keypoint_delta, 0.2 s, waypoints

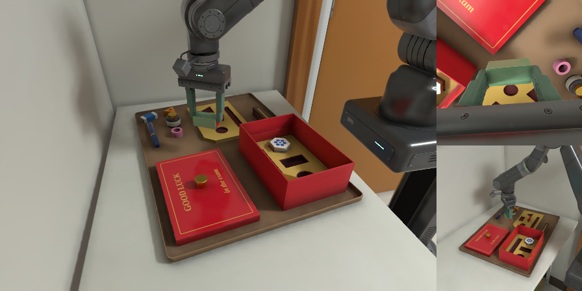R -36 317 582, -1 100 0, -93 -1 36, 59. Base. Camera 433, -1 58 82, 100 2 0

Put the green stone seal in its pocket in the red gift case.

R544492484498498514507500486 B500500500
